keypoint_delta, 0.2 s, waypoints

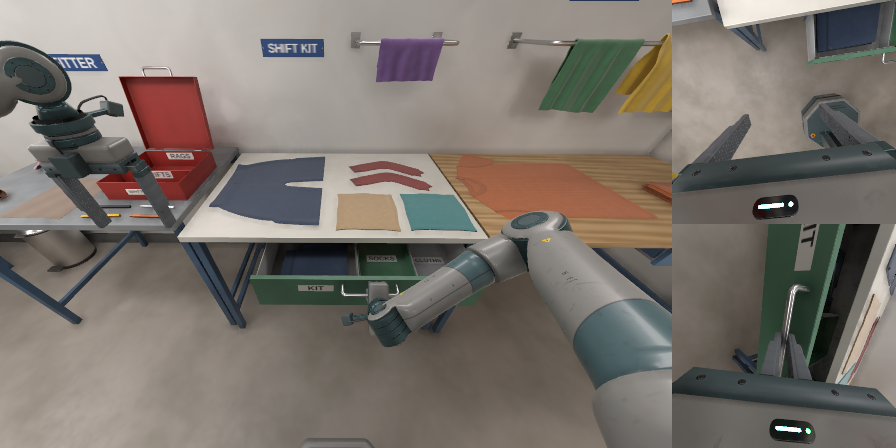R 111 655 417, 0 70 71, 0 -71 70, 12. L -419 305 370, 0 100 0, 100 0 0, 128. Base. Head 0 40. Camera 771, 0 65 76, 100 0 0

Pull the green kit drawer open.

R500499455500493506501510490 L500500499501499501501499501 B500500500
